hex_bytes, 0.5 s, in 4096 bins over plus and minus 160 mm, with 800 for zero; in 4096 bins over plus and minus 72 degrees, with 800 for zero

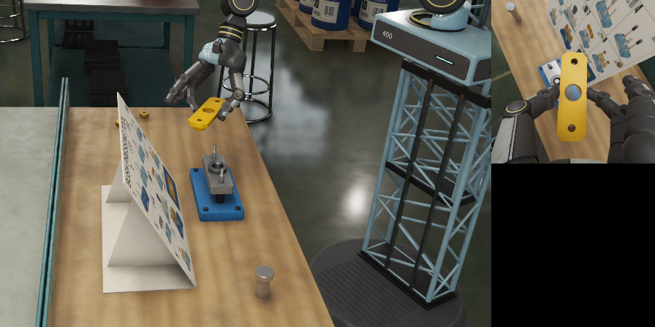R -26 703 1523, -19 85 -49, -95 -3 32, 43, tips 0 -35 176, 30 97 176, 0 32 178, -30 106 172. Camera 928, 4 49 87, 100 -9 0

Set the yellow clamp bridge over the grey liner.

8C35F2A0293980C609CFF800800800800800800800800800800800800
